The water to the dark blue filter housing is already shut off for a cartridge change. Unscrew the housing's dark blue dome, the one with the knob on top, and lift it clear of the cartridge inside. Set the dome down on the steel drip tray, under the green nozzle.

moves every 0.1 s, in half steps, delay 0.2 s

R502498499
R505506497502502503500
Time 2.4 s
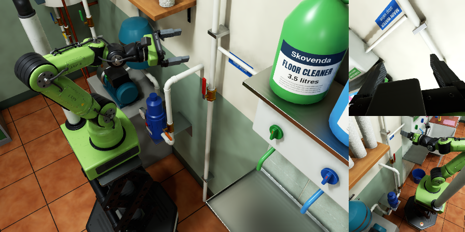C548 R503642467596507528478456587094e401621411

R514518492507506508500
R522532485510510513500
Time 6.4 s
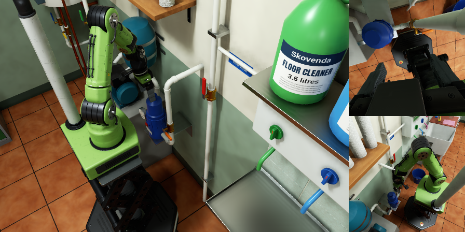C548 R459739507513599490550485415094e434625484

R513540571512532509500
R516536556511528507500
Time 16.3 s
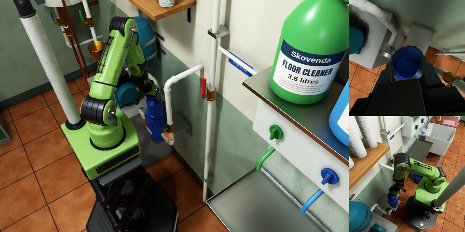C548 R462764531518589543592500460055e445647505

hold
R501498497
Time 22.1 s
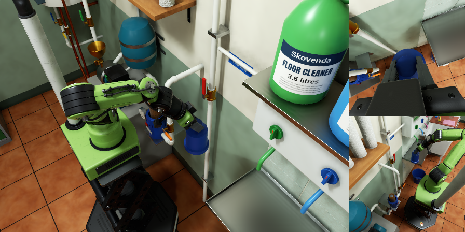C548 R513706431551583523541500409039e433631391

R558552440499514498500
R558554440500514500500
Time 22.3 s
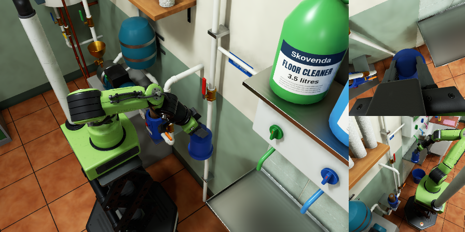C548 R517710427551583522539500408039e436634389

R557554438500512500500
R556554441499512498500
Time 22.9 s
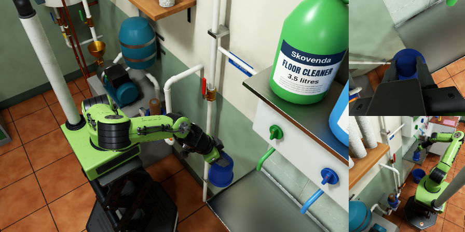C548 R538730406554583514524500403039e453651381

R564554450499512498500
R567552460499510498500
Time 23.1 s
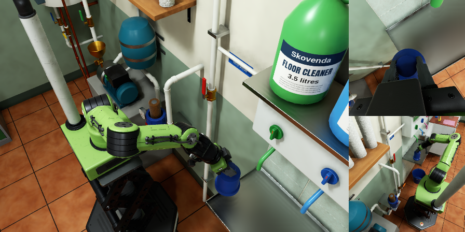C548 R543735401554583512521500402039e458657379

R565546472499508498500
R556538484499506498500
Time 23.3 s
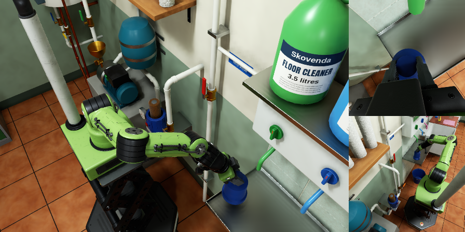C548 R552744394555583509516500401039e463664379

R543530494
R530526499
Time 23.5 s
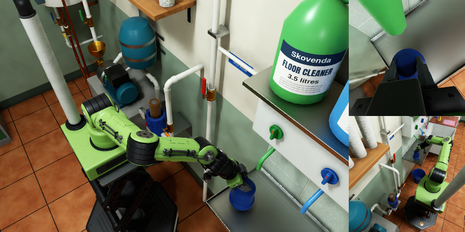C548 R559749391555583508513500401039e469670381

R514518501
hold
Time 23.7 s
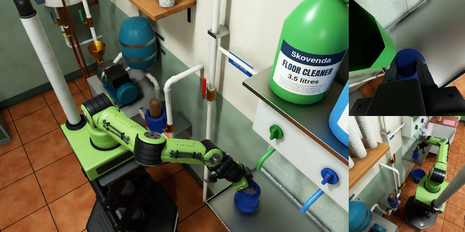C548 R564753391555583507512500401039e474675384

R498496501
hold
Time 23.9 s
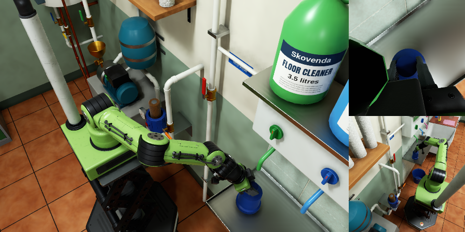C548 R565755391555583507512500401039e476677385

hold
hold
hold
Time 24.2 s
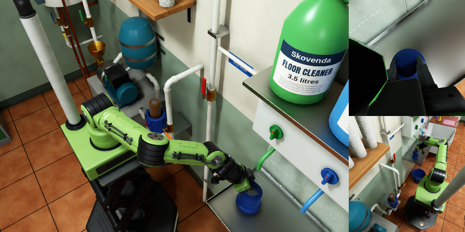C548 R565755391556583507512500401039e476677385

R495494503
hold
hold
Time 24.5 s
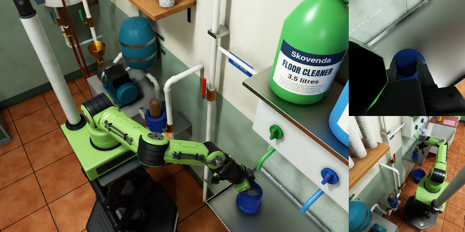C548 R565755391555583507512500401039e476678385

R498496501
hold
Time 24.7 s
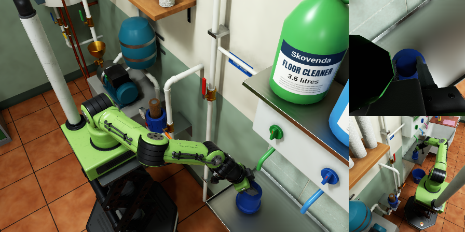C548 R565755391556583507512500401039e476677385

hold
R497500499
R497506499
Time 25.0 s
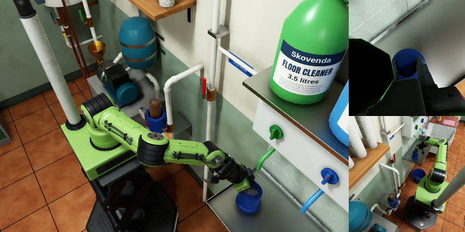C548 R565755391556583507512500401039e476677385

R497508502
R497506502
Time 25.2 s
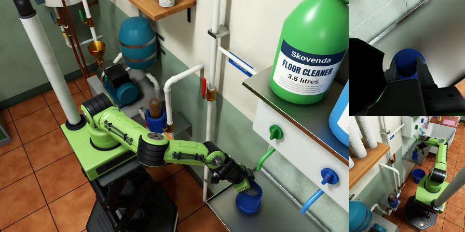C548 R565755391555583507512500401039e476678385

R498506501
R498508501
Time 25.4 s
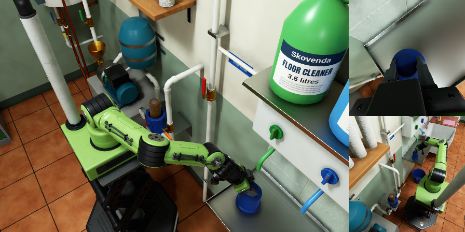C548 R565757391556583507512500401039e476678385

R496510500
R496496500
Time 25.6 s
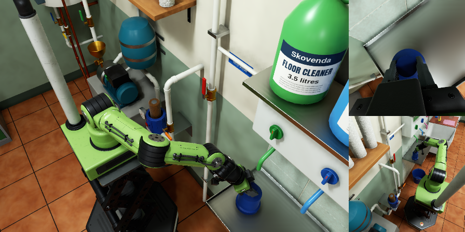C548 R565757391556583507512500401039e477679385

hold
R498496501
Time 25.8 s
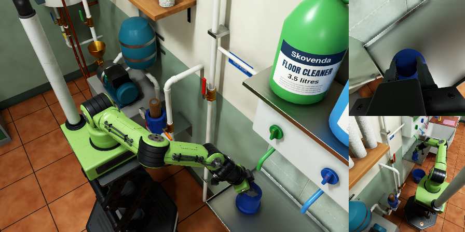C548 R565757391556582507512500401039e477679385

hold
hold
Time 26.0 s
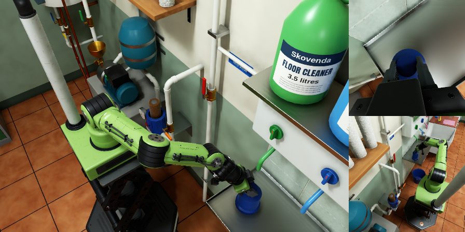C548 R565757391556583507512500401039e476679384

hold
R498498501500500500537
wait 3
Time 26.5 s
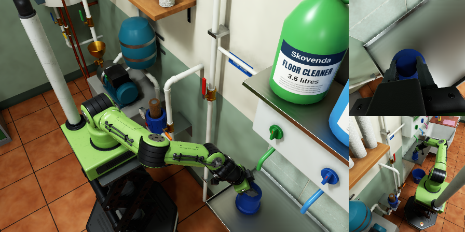C548 R565757391556583507512500401039e477679385

hold
hold
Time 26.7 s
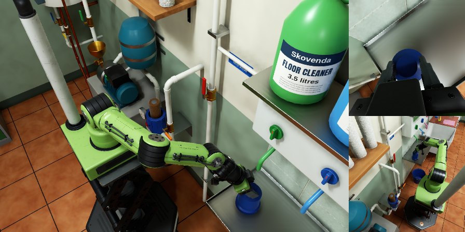C548 R565757391556583507512500401058e477679385

hold
hold
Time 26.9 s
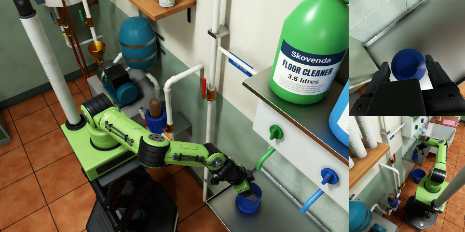C548 R565757391556583507512500401076e477679385

R488490500
R476478498
R460460495
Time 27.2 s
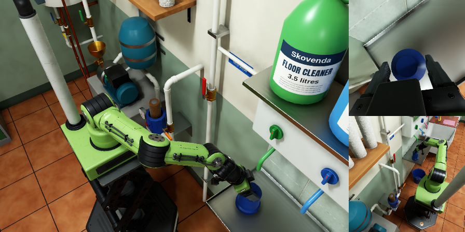C548 R565757391556583507512500401076e477679385

R446446494
R439442494
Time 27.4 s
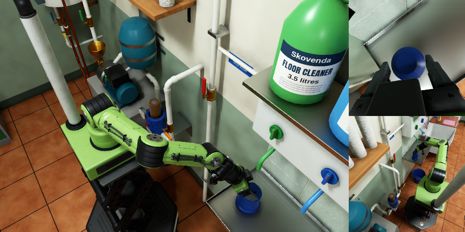C548 R563756391556583507512500401076e474677383

R440444493
R449452495
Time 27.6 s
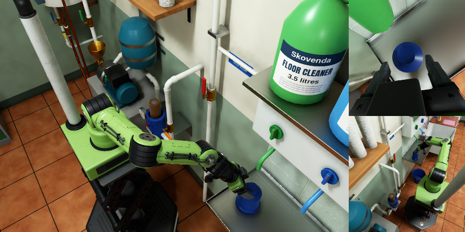C548 R557750390556583506512500401076e469672380

R459460496
R471472498
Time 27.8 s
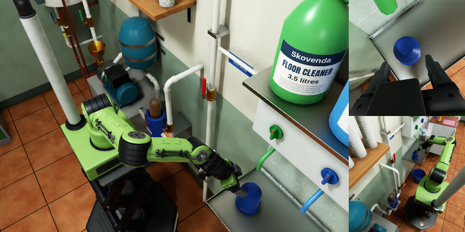C548 R551744389556583506512499401076e463666378

hold
hold
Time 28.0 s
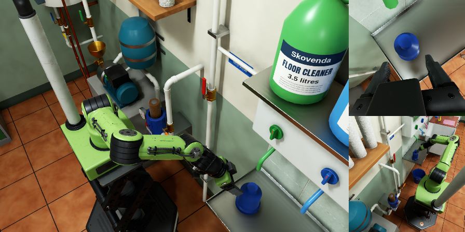C548 R547741389556583506512499401076e458662377

hold
hold
